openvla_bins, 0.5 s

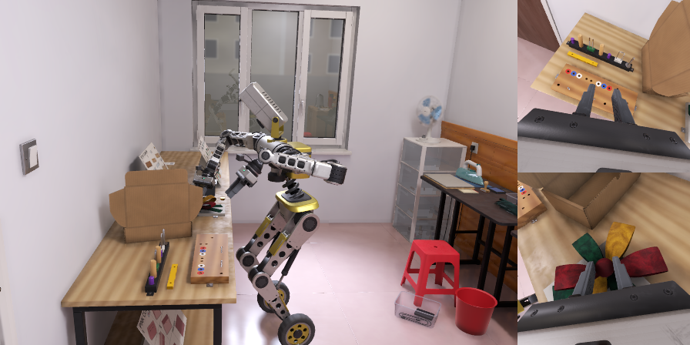R -331 132 2226, -33 82 -47, -91 -14 40, 32. L -117 84 1661, -70 72 -1, -28 -25 93, 31. Base. Camera 800, 3 -96 -26

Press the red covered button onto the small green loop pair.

128 125 127 128 128 128 1 128 128 128 128 128 128 72 128 128 128
